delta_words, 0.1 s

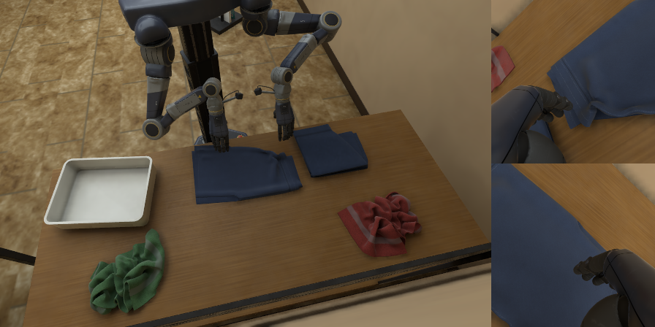R -110 943 684, -3 99 13, 19 14 -97, 96, tips 15 -12 123, 21 106 124, 4 107 125, -12 107 122, -28 103 103. L 135 942 739, -2 99 14, -19 -14 97, 96, tips 15 12 123, 21 -106 124, 4 -106 125, -13 -107 122, -28 -104 102. Base. Camera 1079, -1 86 50, 100 1 0

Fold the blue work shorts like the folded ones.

R right 0t500500500i500500500m500499500r500500500l500501499 L right 0 close 1t500500500i500501500m500500500l500500500 B528477562
